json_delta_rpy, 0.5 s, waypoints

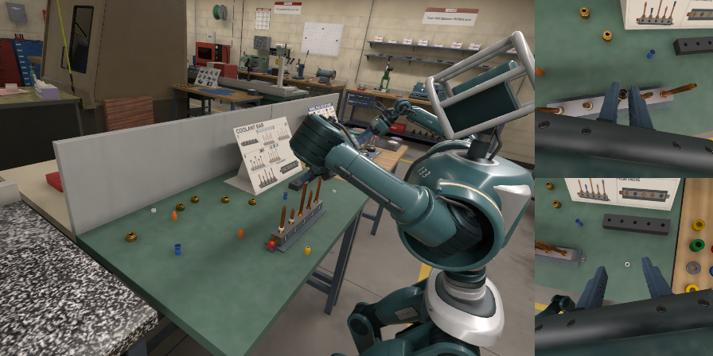R 400 -404 264, 58 21 -79, 35 -94 1, 50. L 452 -7 194, 61 -22 -76, -34 -94 0, 15. Base. Camera 116 829 586, 46 -78 -42, -83 -54 10

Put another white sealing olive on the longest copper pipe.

{"right": {"position": {"x": 0.0, "y": 0.0, "z": 0.1}}, "left": {"position": {"x": 0.2, "y": 0.1, "z": -57.1}, "grip": 0.00}, "base": {"forward": -0.1, "left": 0.2, "turn_left": 0.0}}
